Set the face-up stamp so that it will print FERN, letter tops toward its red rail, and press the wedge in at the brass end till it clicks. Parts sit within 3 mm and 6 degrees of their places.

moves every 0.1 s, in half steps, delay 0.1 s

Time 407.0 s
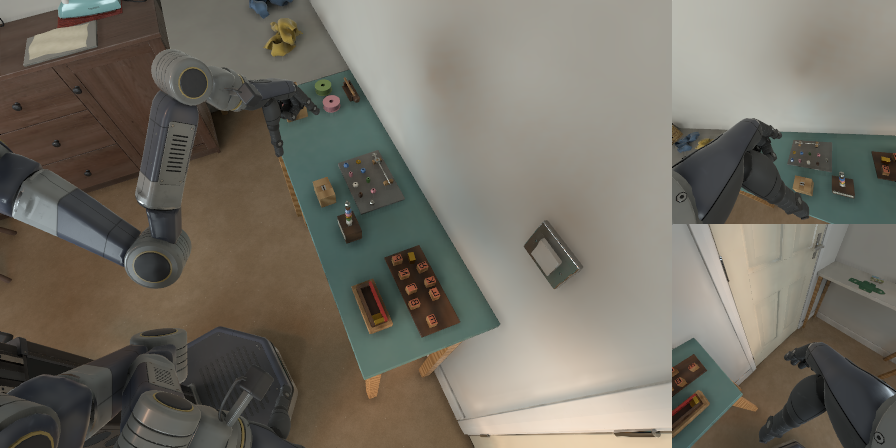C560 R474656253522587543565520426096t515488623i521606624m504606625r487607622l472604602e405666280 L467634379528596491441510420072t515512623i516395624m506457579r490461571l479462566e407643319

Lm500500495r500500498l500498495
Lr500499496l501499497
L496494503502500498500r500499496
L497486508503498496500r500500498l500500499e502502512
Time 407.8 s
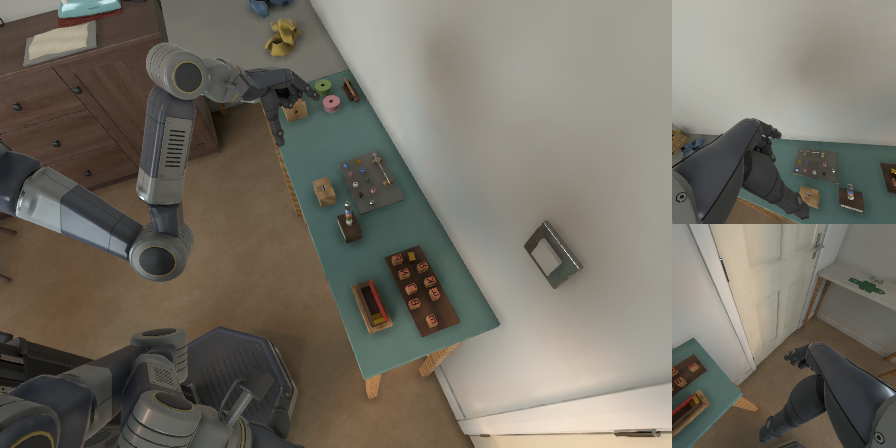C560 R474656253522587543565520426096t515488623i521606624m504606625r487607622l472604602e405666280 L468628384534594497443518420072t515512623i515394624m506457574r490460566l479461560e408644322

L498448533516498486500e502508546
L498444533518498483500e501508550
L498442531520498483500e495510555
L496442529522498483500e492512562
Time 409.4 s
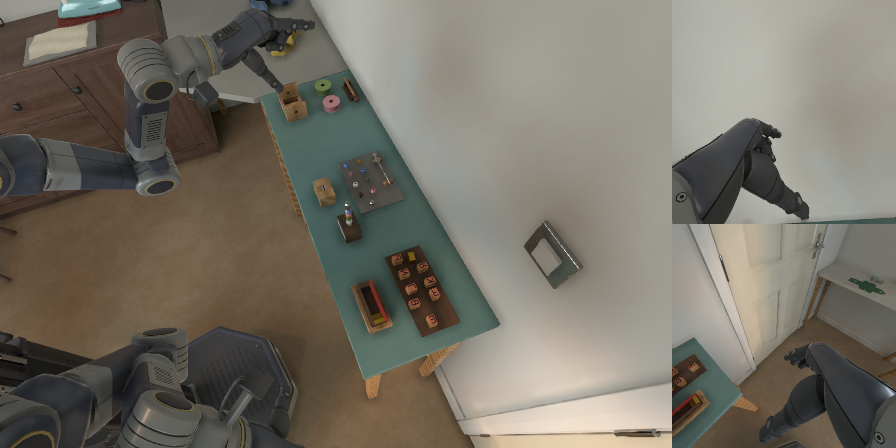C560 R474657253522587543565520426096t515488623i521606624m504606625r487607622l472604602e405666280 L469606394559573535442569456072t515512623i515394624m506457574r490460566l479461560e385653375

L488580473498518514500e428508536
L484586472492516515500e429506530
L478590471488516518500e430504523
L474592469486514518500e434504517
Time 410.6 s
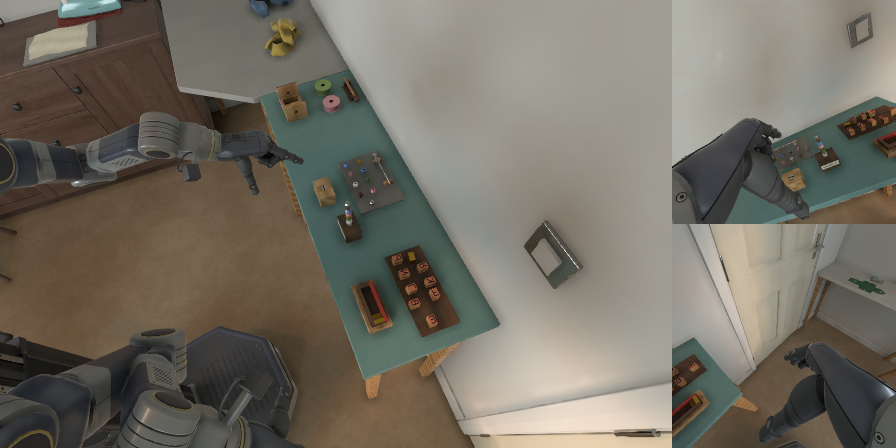C560 R474657253522587543565520426096t515488623i521606624m504606625r487607622l472604602e405666279 L450661369535593489413529460072t515512623i515394624m506457574r490460566l479461560e341657384

L474536469483502508500e475500493
L476528471485502508500e481500494
L481520476489502506500e483500496
L485514482492502503500e490500497
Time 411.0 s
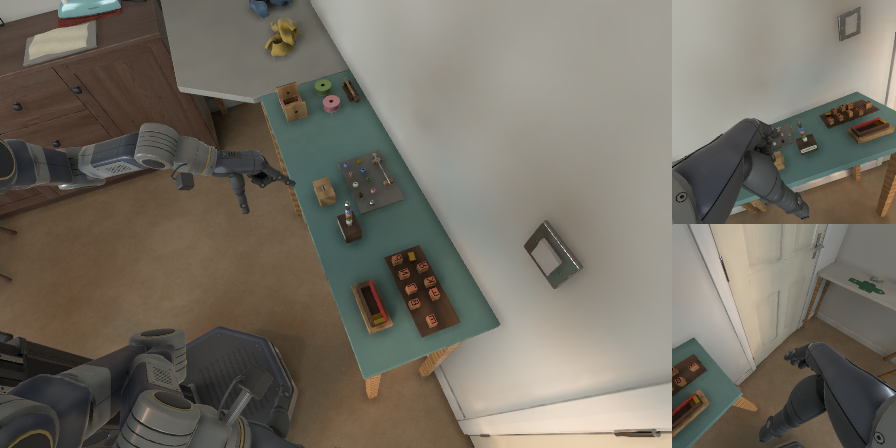C560 R474657253522587543565520426096t515488623i521606624m504606625r487607622l472604602e405666279 L446667364531593479411520458072t515512623i515394624m506457574r490460566l479461560e337657382

L490508487494502503500e494500499
Le498500500
L498500498
hold
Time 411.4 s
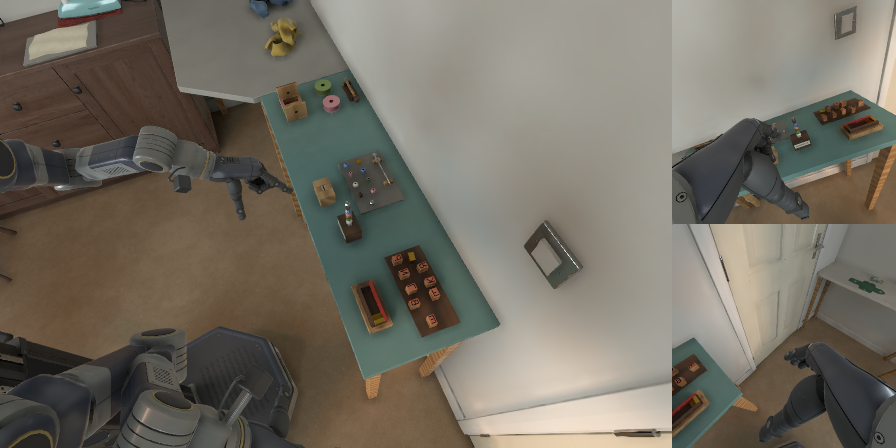C560 R474657253522587543565520426096t515488623i521606624m504606625r487607622l472604602e405666280 L444669361529592476411517459072t515512623i515394624m506457574r490460566l479461560e335657382

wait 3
L498498498
hold
hold
B501500500
B506497496
B517492490
B529486483
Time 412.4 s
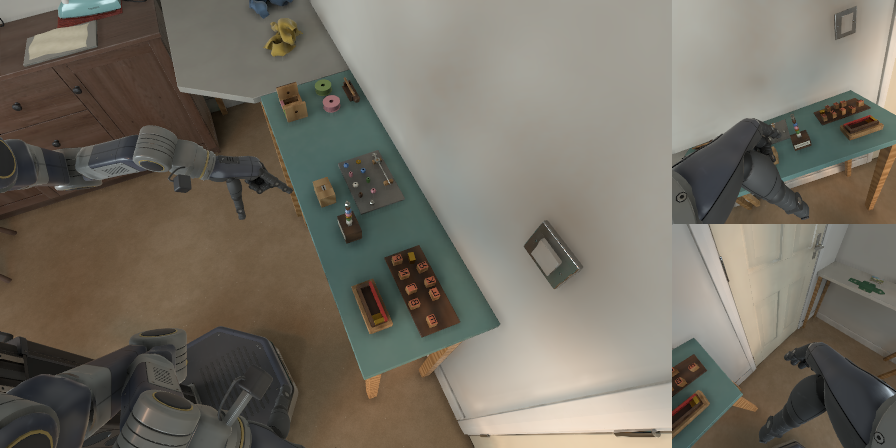C560 R474656253522587543564520426096t515488623i521606624m504606625r487607622l472604602e406666279 L445669361529592476410518459072t515512623i515394624m506457574r490460566l479461560e337657382

B538480477
B545476472
B550474469
B552474469
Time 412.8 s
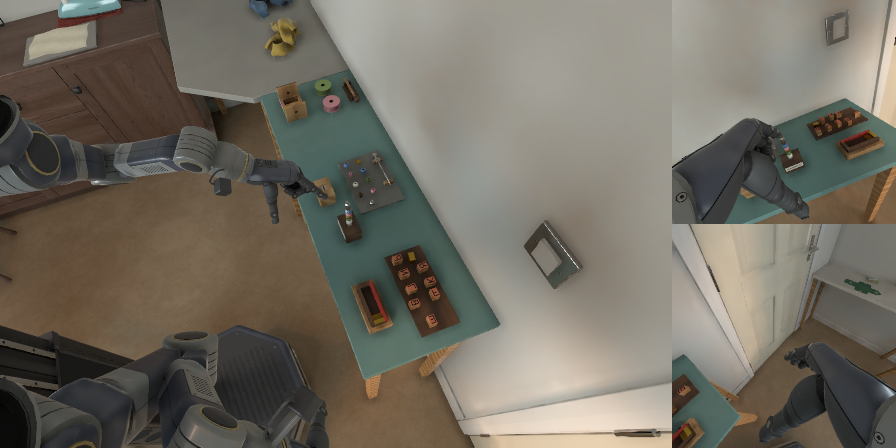C560 R493657245525587541558520421096t515488623i521606624m504606625r487607622l472604602e430666276 L472669355527593473408517466072t515512623i515394624m506457574r490460566l479461560e370657384

B550474470
B545477472
B538480476
B529485482
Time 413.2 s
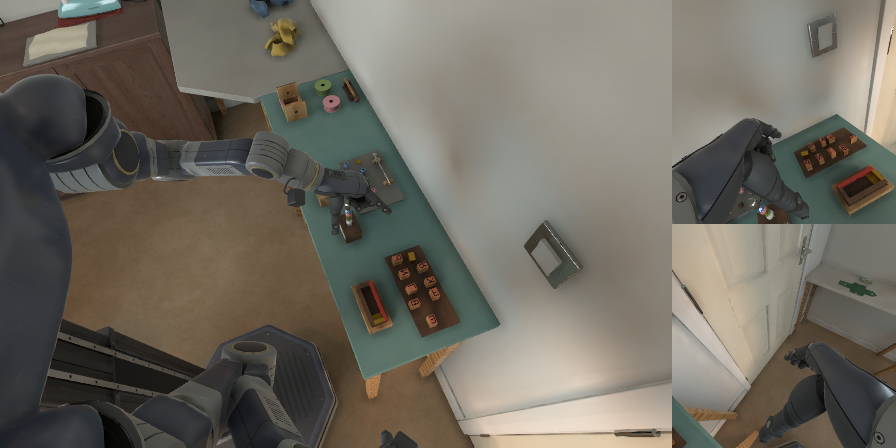C560 R512657235529587539552520417096t515488623i521606624m504606625r487607622l472604602e447666272 L500669346525593471405517474072t515512623i515394624m506457574r490460566l479461560e395657384

B518491489
hold
hold
hold
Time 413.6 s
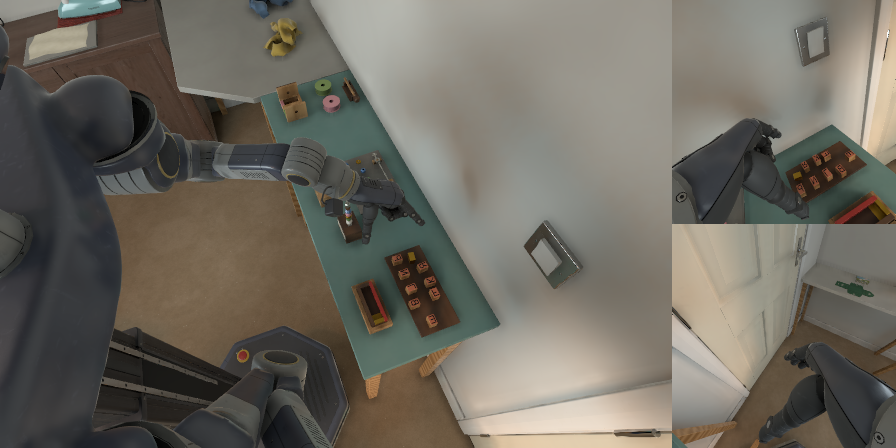C560 R520657229530587538548521415096t515488623i521606624m504606625r487607622l472604602e457666269 L512669341523593471404517478072t515512623i515394624m506457574r490460566l479461560e408657383

hold
L506502497
hold
hold
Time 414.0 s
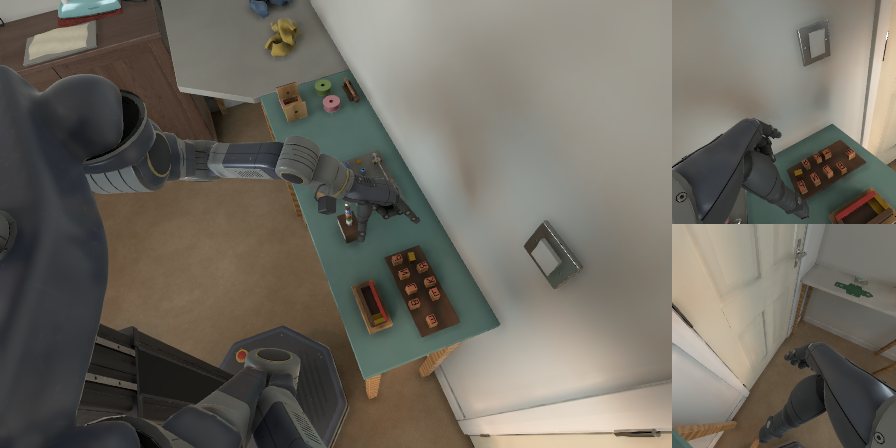C560 R518656230530587538549520415096t515488623i521606624m504606625r487607622l472604602e456666269 L510669342524592470404517477072t515512623i515394624m506457574r490460566l479461560e408657383

hold
hold
hold
L502520500499498504500t500495501i500504501
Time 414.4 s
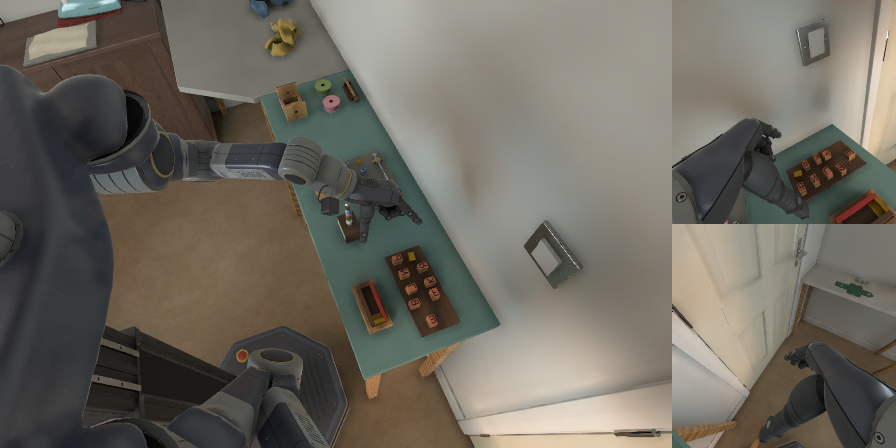C560 R519656230530587538549520415096t515488623i521606624m504606625r487607622l472604602e456666269 L511669341524593470404517477072t515512623i515394624m506457574r490460566l479461560e408657383

L506542501497496508500t500488501i500511501
L510566501493492511500t500488501i500512501
L510582503492490513500t500487500i500513500
L508578503492492513500t500488500i500513500
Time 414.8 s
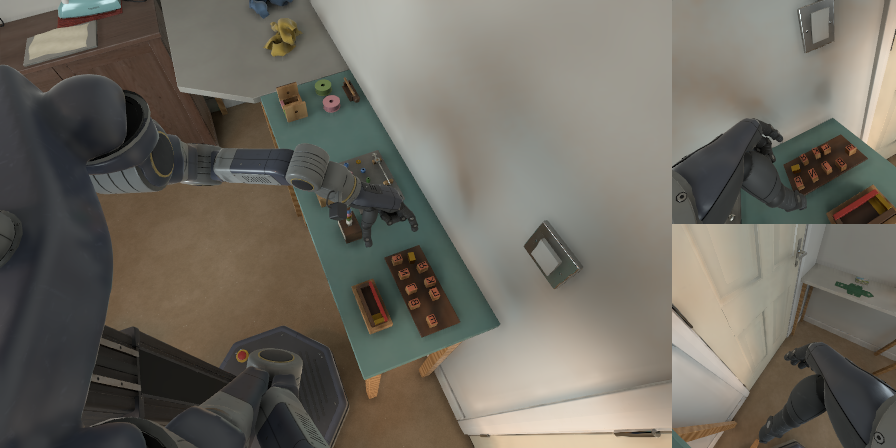C560 R519657230530587538549520415096t515488623i521606624m504606625r487607622l472604602e456666269 L512678342520593469404511474056t515502624i515405625m506457574r490460566l479461560e408659380

L509566505493492511500t500487500i500513500e507506491
L506548503497494508500t500487500i500513500e507504495
L502532502499496506500t500489500i500512500
L500514498498498502500t500491500i500510500
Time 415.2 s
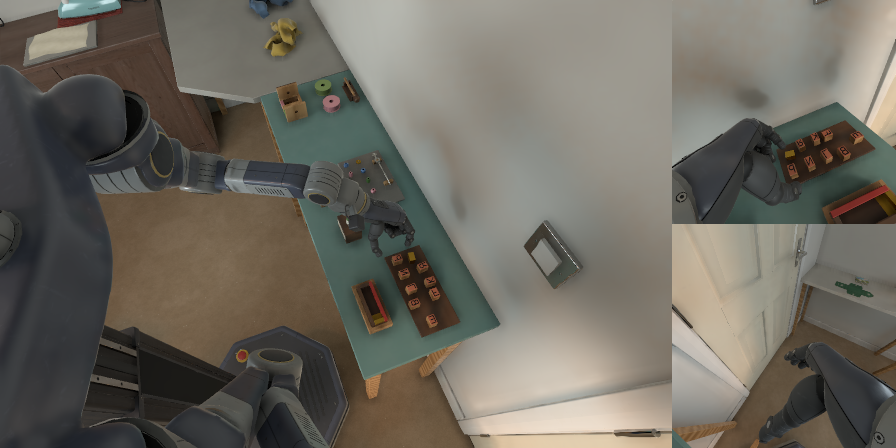C560 R519657230530587538549520415096t515488623i521606624m504606625r487607622l472604602e456666269 L514693343513593465405501468033t515486624i515421625m506457574r490460566l479461560e409662377

Lt500492500i500504500
Lt500498500i500503500
Lt500497500
Lt500493498i500509498m500500499r500500499l500500499
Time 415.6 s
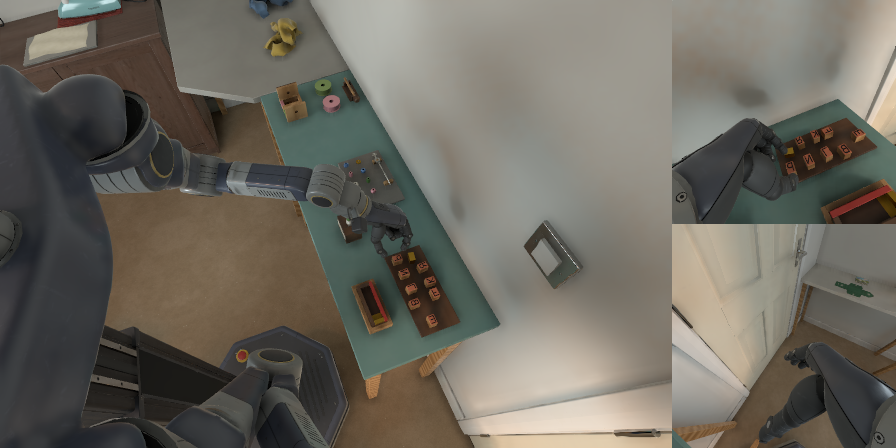C560 R519657230530587538549520415096t515488623i521606624m504606625r487607622l472604602e456666269 L514695343513593464406500467019t515477624i516430625m506457574r490460566l479461560e409662376

L501502496t500498500i500502500m500499500r499500500
L508512487t501488497i501511497m500500498r500500498l500500498
L513520480t500502501i499497501m500500501r500500501l501500500
L517526474i499496501r500500501
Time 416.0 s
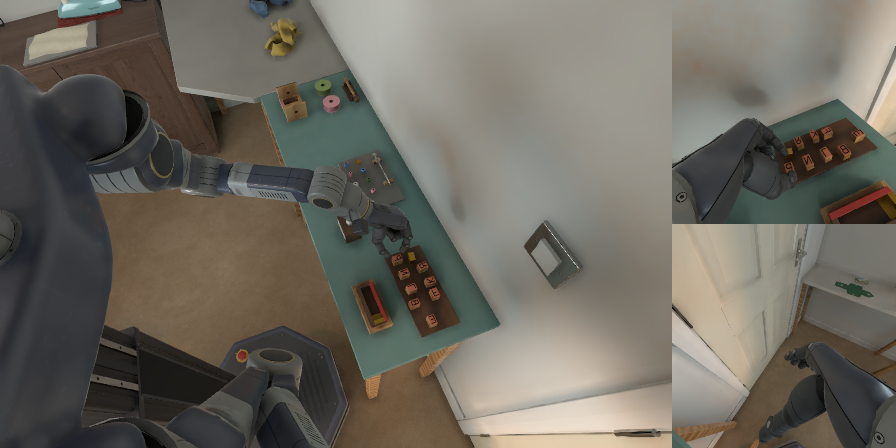C560 R519657230530587538549520415096t515488623i521606624m504606625r487607622l472604602e456666269 L516697341512593464406500467006t516469623i516438624m506456573r490460565l478461558e411663375

L518530469r500500501
L518534471l500500501
L513534478500502500500
L507528489
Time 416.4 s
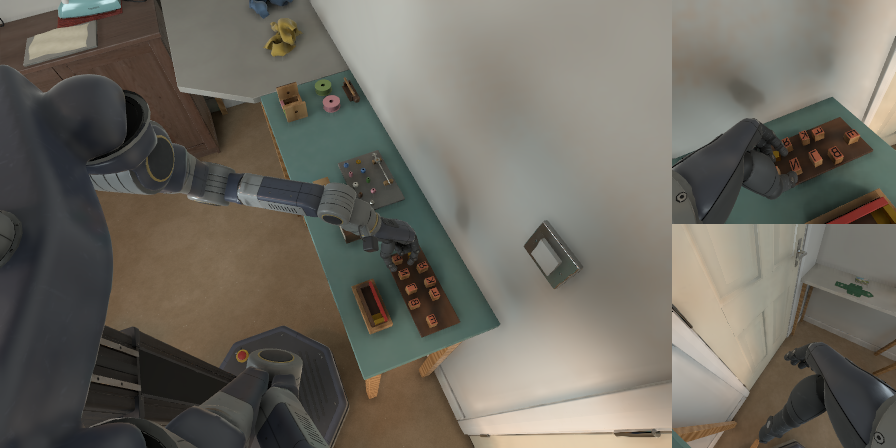C560 R519657230530587538549520415096t515488623i521606624m504606625r487607622l472604602e456666269 L520703336512593464406500467015t515474624i515432625m506457574r490460566l479461559e414665372

L499520496
L498514498
L498510500
hold
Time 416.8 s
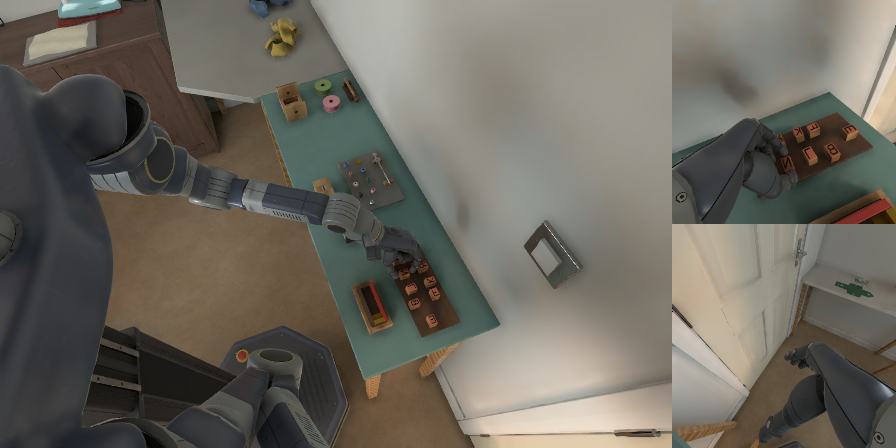C560 R519657230530587538549520415096t515488623i521606624m504606625r487607622l472604602e456666269 L521708334512593464405500468015t515474625i515432625m506457574r490460566l479461560e415666370

hold
hold
Lt500494500i500505500
hold
Lt500494500i500505500
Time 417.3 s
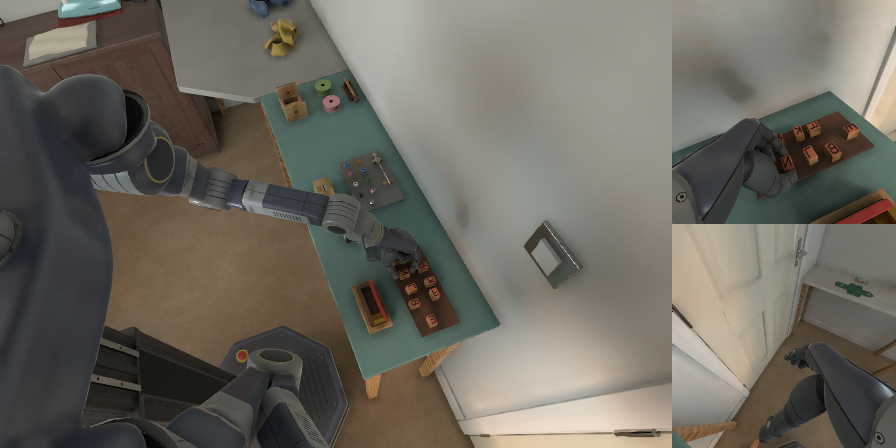C560 R519657230530587538549520415096t515488623i521606624m504606625r487607622l472604602e456666269 L521709334512593464405500468010t515471625i515435626m506457574r490460566l479461560e415666370

Lt500499500i500502500
Lt500493498i501508498m500500499r500500499l500500499
Lt501486495i502514495m500500497r500500497l500500497
L498490498t502483494i503517494l501500497
L498468498m500500497r500500497e508494513
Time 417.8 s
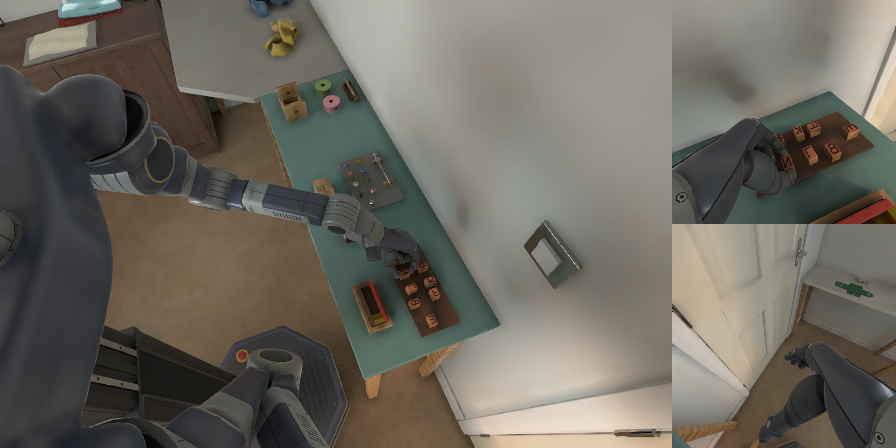C560 R519657230530587538549520415096t515488623i521606624m504606625r487607622l472604602e456666269 L521709334512593464405500468008t515469624i515437625m506457573r490460565l479461559e415666370

L489450495502500498500t502483495i503516495m500500497r500500497l501499497e497494510
L463442483503500492500m500500497r500500497e467504492
L442450471504500487500m500500497r500500497l500500498e441506484
L433472467506500485500i502517494m500500497r500500497l500500498e436492506
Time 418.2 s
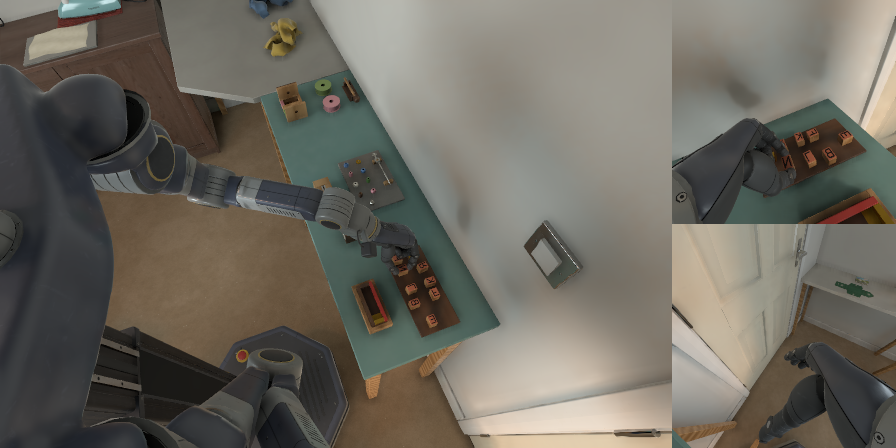C560 R519657230530587538549520415096t515488623i521606624m504606625r487607622l472604602e456666269 L517699333515593465405503468007t515469624i516437625m506456569r490460561l479460555e412666370

L431492465506500483500e444472536
L433504467506500485500m500500497r500499498l500499498e456464548
L437510468504502487500e468464545
L452516474503502490500e482474533
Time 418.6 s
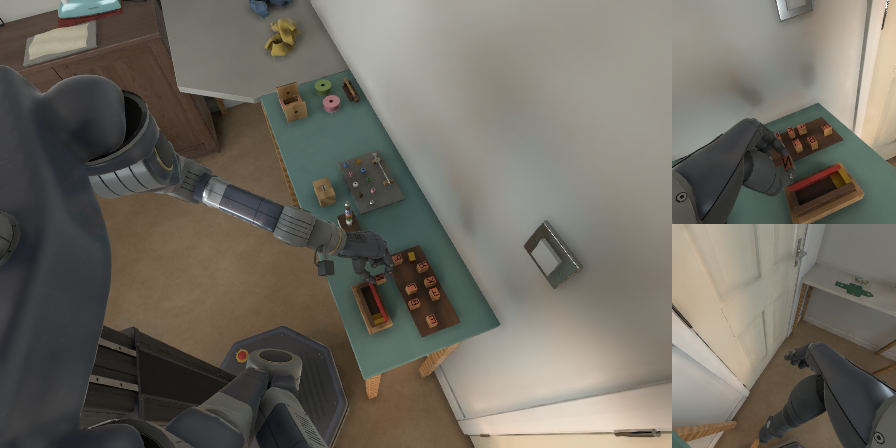C560 R519657230530587538549520415096t515488623i521606624m504606625r487607622l472604602e456666269 L503696326526592470407516468007t515469624i516437625m506456566r490460558l479460553e399661376

L474520485m500499498r499499499l500499499e494486519
L491516493e501494508
L497508496e503498504
Lr500499499
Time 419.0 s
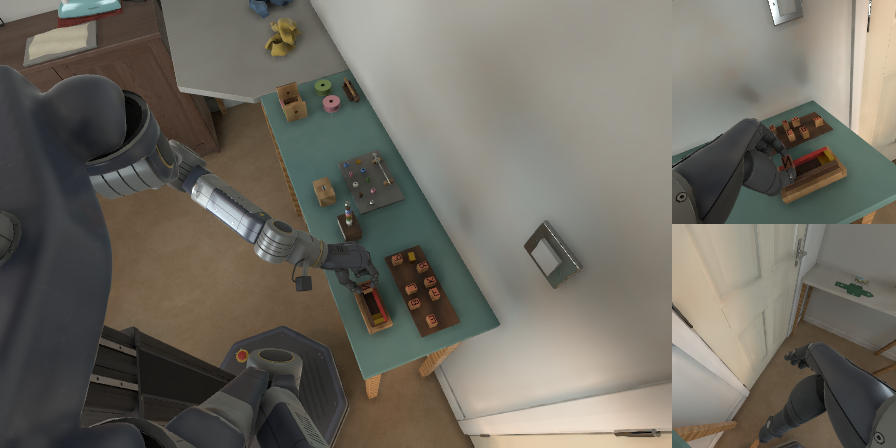C560 R519657230530587538549520415096t515488623i521606624m504606625r487607622l472604602e456666269 L497700322530591471407521469007t515469624i516437625m506455563r490459557l478458551e397657380

hold
hold
L498500500500498500500
L496504503498494498500e500500500
L496508501498494498500e503498504
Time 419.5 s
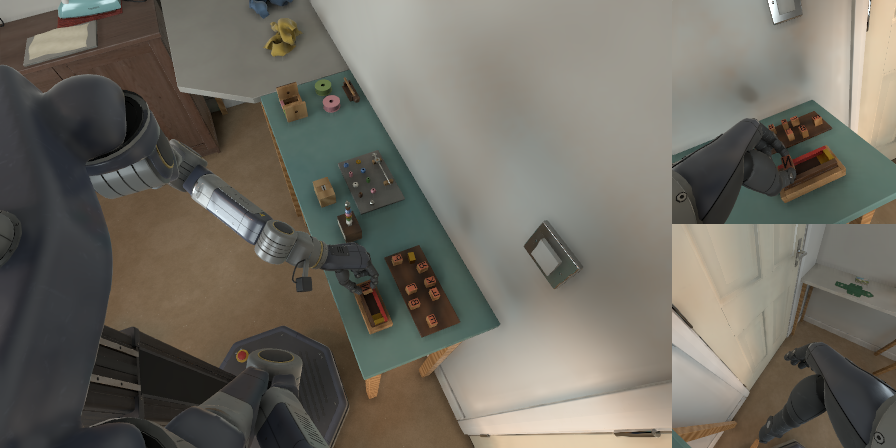C560 R519657230530587538549520415096t515488623i521606624m504606625r487607622l472604602e456666269 L497700322530591471407521468008t515469624i516437625m506455563r490458556l478458551e397657380

L498510500e509496507
L496506499e511494509
L494502499500500502500e510494513
L496502501497500508500e525490519
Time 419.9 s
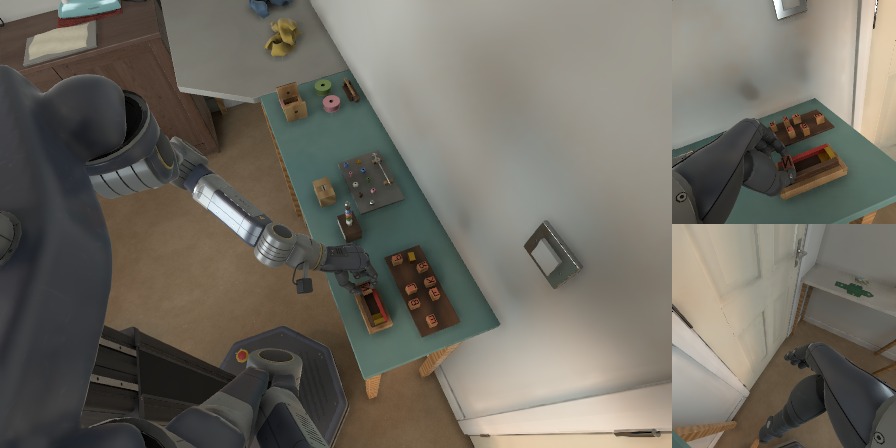C560 R519657230530587538549520415096t515488623i521606624m504606625r487607622l472604602e456666269 L497702323531590471408521466008t515469624i516437625m506455563r490458556l478458551e398657382

L503504504494498519500
L504504503493500523500
L506504503493500525500
L504504503494500519500e532494512
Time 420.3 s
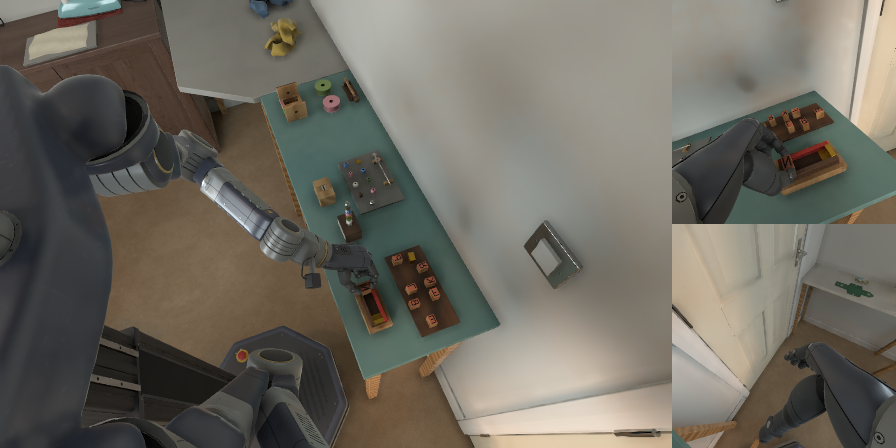C560 R519657230530587538549520415096t515488623i521606624m504606625r487607622l472604602e456666269 L497703323521592467407509465007t515468624i516437625m506455563r490458556l478458551e404655385

L502504500
hold
L498500498
hold
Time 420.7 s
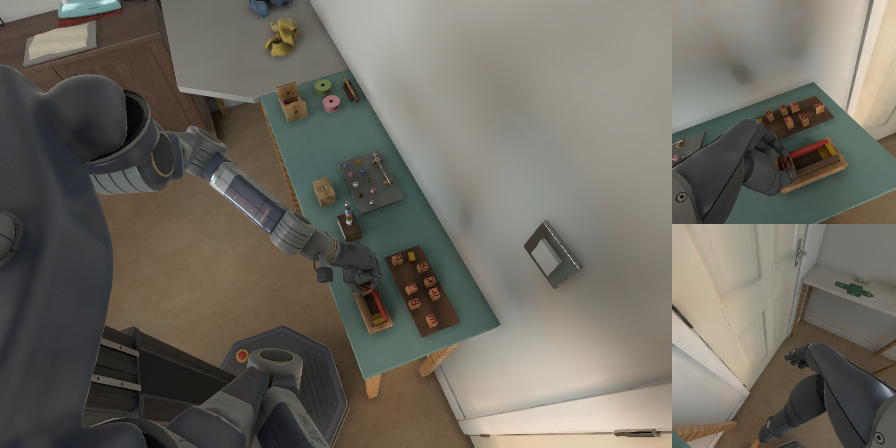C560 R519657230530587538549520415096t515488623i521606624m504606625r487607622l472604602e456666269 L497704324513593465406500465007t515469624i516437625m506455563r490458556l478458551e408654386

hold
Li502516494r500499499
Lt501492498i501508498r500499500
Lt500501500i501500500r500501500
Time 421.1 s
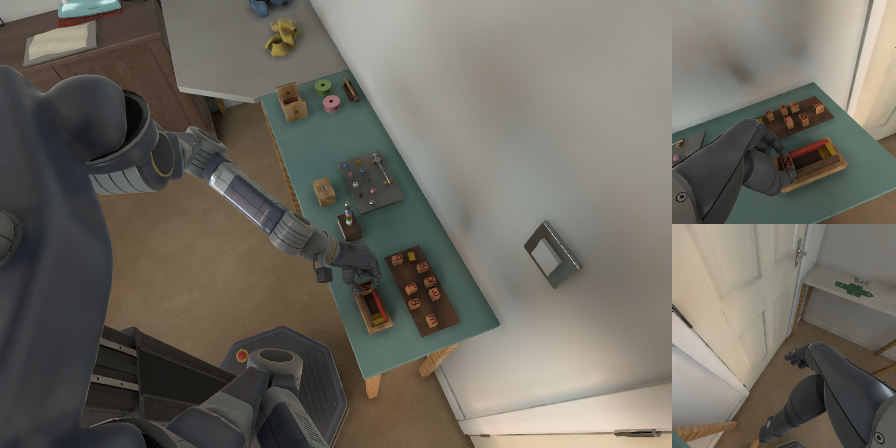C560 R519657230530587538549520415096t515488623i521606624m504606625r487607622l472604602e456666269 L497704324513593465406500465007t515469624i516437625m506455563r490458556l478458551e408654386

Lt500502500i500498500r500501500
Lt500503500i500497500
Lt500503500i500496500
L498496500t500507500i500493500m500501503r500501502l500501501
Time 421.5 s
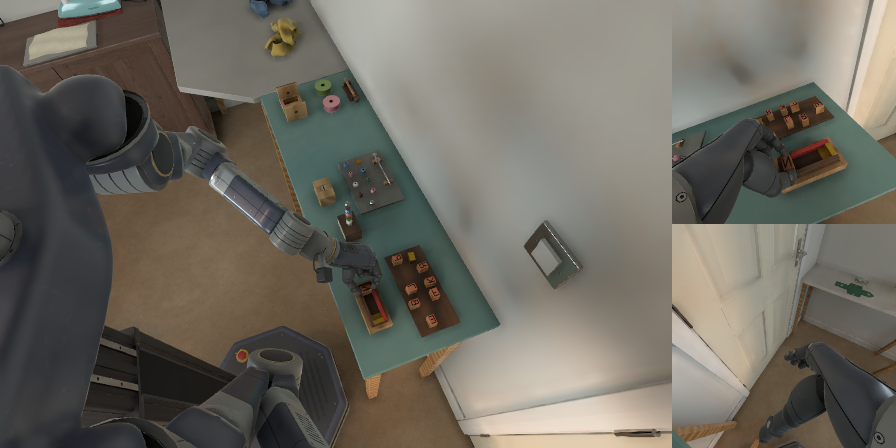C560 R519657230530587538549520415096t515488623i521606624m504606625r487607622l472604602e456666269 L497704324513593465406500465011t515471624i516435625m506455563r490458556l478458551e408654386

L498480500m500501507r500501506l500501503
L504468501m500502507l500501503
L528472516i499499500m500500506l501501505
L555484533498498500500m500500504r500500502l500500503
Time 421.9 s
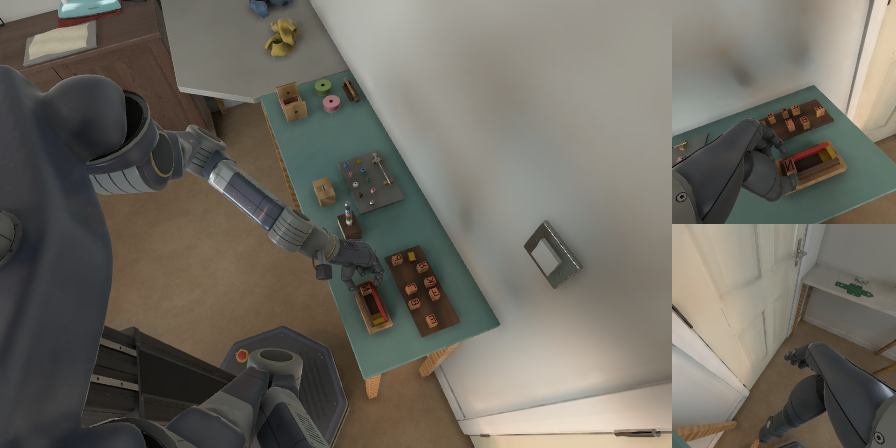C560 R519657230530587538549520415096t515488623i521606624m504606625r487607622l472604602e456666269 L498700324513593465406500465020t515478624i516428625m506457569r490460561l478460554e409654387

L568494541m500499503r500500502l500500503
L572500541500496498500r500500502e546488510
L570504543500496498500r500500502
L568504541m500500501r500500502l501500501
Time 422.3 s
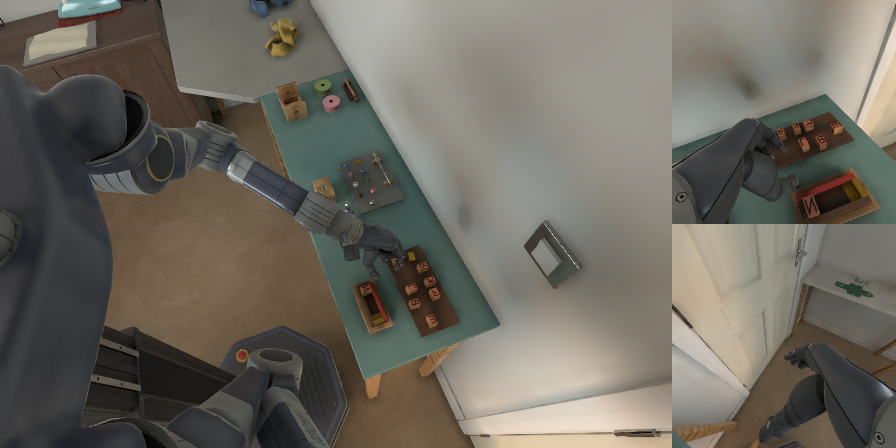C560 R519657230530587538549520415096t515488623i521606624m504606625r487607622l472604602e456666269 L512699332514592464407500463021t515478624i515428625m507456573r490460564l478460558e417652389

L561502536500498498500
L550502530500496498500r500500501
L535502524l500501501e527488506
L524500515
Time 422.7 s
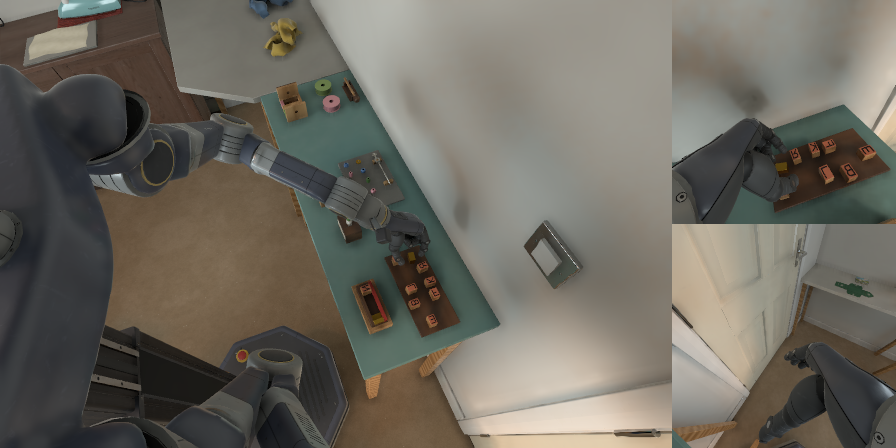C560 R519657230530587538549520415096t515488623i521606624m504606625r487607622l472604602e456666269 L526700341515592464408500461021t515478624i515428625m507457574r490460566l479460559e426649390

L511498507
hold
L498498498500500498500
hold
